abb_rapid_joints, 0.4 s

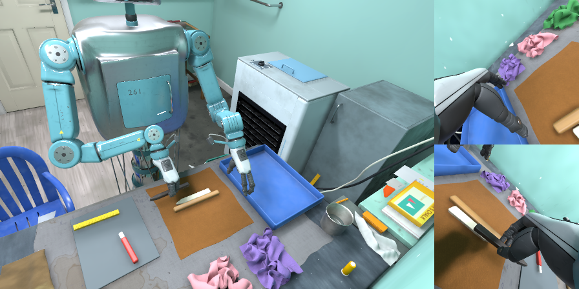R joints 34 17 -73 111 -2 -94 74, 374 -19 74, 0 -1 -100, 100 -1 0, 11, tips 15 33 124, 22 58 125, 4 60 125. L joints 21 16 -19 110 7 -85 23, 494 195 129, 0 0 -100, -100 0 0, 96, tips 15 12 123, 21 -106 124, 4 -106 125. Torso joints 387. Base. Camera 945 -253 814, -62 46 -64, 53 84 9
T_ROB_R: MoveAbsJ [33.8,16.5,-73.1,111.2,-2.3,-94.0,74.0], vmax, fine, tool0;
T_ROB_R: g_MoveTo 10.7;
T_ROB_R: Set_thumb [15.3,33.3,123.9];
T_ROB_R: Set_index [21.6,58.3,125.4];
T_ROB_R: Set_middle [4.5,59.7,125.2];
T_ROB_L: MoveAbsJ [20.6,16.1,-19.4,109.5,7.3,-84.8,23.3], vmax, fine, tool0;
T_ROB_L: g_MoveTo 96.0;
T_ROB_L: Set_thumb [15.1,12.0,123.1];
T_ROB_L: Set_index [21.2,-105.7,124.2];
T_ROB_L: Set_middle [4.1,-106.2,125.3];
Set_torso [387.0];
Set_base [0.0,0.0,0.0];

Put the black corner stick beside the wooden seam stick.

T_ROB_R: MoveAbsJ [37.6,2.3,-74.2,93.0,-2.8,-90.5,75.2], vmax, fine, tool0;
T_ROB_R: g_MoveTo 0.0;
T_ROB_R: Set_thumb [18.0,52.0,117.0];
T_ROB_R: Set_index [20.7,44.7,120.3];
T_ROB_R: Set_middle [4.3,54.1,122.3];
T_ROB_L: MoveAbsJ [20.6,16.1,-19.4,109.6,7.4,-84.8,23.3], vmax, fine, tool0;
Set_base [-0.2,0.0,0.0];
